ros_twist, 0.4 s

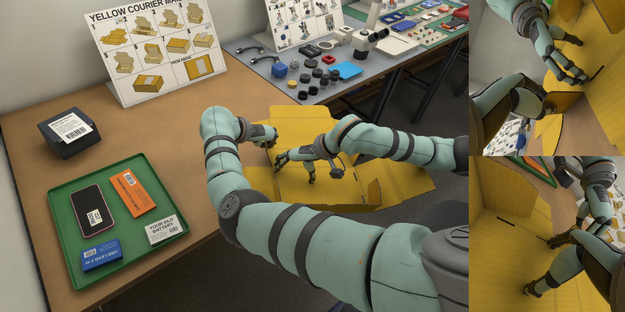R 468 15 14, 2 1 -100, 87 49 2, 81, tips 13 -6 103, 18 90 104, 4 90 105. L 571 29 50, 22 -41 -89, 43 86 -29, 0, tips 12 -34 104, 17 -42 104, 3 -44 105. Base. Camera 117 458 647, 57 -40 -72, -57 -82 0

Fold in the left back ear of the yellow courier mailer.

right_twist: {linear: {x: 0.001, y: -0.001, z: 0.014}, angular: {x: 0.00, y: 0.00, z: 0.00}}
right_gripper: {position: 0.080}
right_thumb: {thumb_x: 0.004, thumb_y: 0.000, thumb_z: -0.001}
right_index: {index_x: 0.000, index_y: 0.000, index_z: 0.000}
right_middle: {middle_x: -0.002, middle_y: 0.002, middle_z: -0.001}
left_twist: {linear: {x: 0.000, y: 0.000, z: 0.000}, angular: {x: 0.00, y: 0.00, z: 0.00}}
left_gripper: {position: 0.000}
left_thumb: {thumb_x: 0.002, thumb_y: 0.002, thumb_z: 0.001}
left_index: {index_x: -0.001, index_y: -0.003, index_z: 0.003}
left_middle: {middle_x: 0.000, middle_y: 0.000, middle_z: 0.000}
cmd_vel: {linear: {x: 0.000, y: 0.000}, angular: {z: 0.000}}
